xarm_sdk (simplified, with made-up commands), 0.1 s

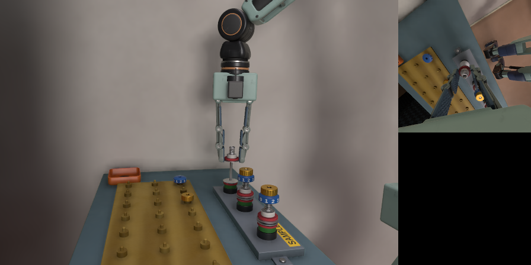R 359 -274 964, 0 0 -100, -97 25 -1, 33. Base. Camera 568 377 1125, -19 -97 -17, -98 20 1
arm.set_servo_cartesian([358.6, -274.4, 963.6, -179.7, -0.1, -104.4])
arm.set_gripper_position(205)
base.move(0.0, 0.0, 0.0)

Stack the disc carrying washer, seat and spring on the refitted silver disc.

arm.set_servo_cartesian([358.6, -274.4, 957.6, -179.7, -0.1, -104.4])
arm.set_gripper_position(3)
base.move(-0.1, 0.0, 0.0)
